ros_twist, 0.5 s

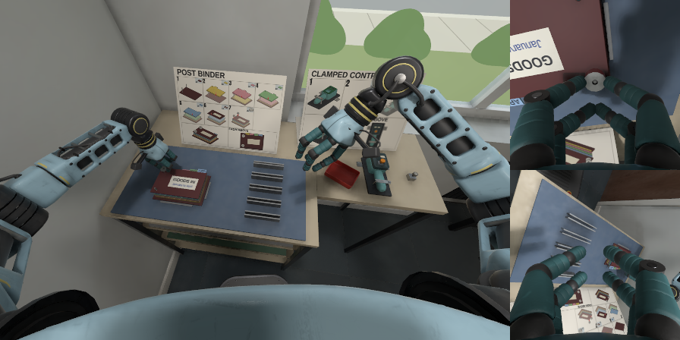R 390 -145 275, -19 54 -82, -27 78 57, 19, tips 19 -18 131, 19 18 131, -19 18 131, -19 -18 131. L 544 308 69, 8 -3 -100, 38 93 0, 19, tips 18 17 131, 19 -18 131, -19 -5 127, -19 7 127. Base. Camera 125 -3 650, 54 -2 -84, -5 -100 0

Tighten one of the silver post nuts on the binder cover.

right_twist: {linear: {x: 0.000, y: 0.000, z: 0.000}, angular: {x: 0.00, y: 0.00, z: 0.00}}
right_gripper: {position: 0.019}
right_thumb: {thumb_x: 0.000, thumb_y: 0.000, thumb_z: 0.000}
right_index: {index_x: 0.000, index_y: 0.000, index_z: 0.000}
right_middle: {middle_x: 0.000, middle_y: 0.000, middle_z: 0.000}
right_ring: {ring_x: 0.000, ring_y: 0.000, ring_z: 0.000}
left_twist: {linear: {x: -0.032, y: -0.015, z: 0.000}, angular: {x: -0.01, y: 0.00, z: -1.96}}
left_gripper: {position: 0.004}
left_thumb: {thumb_x: 0.000, thumb_y: 0.000, thumb_z: 0.000}
left_index: {index_x: 0.000, index_y: 0.000, index_z: 0.000}
left_middle: {middle_x: 0.000, middle_y: 0.000, middle_z: 0.000}
left_ring: {ring_x: 0.000, ring_y: 0.000, ring_z: 0.000}
cmd_vel: {linear: {x: 0.000, y: 0.000}, angular: {z: 0.000}}
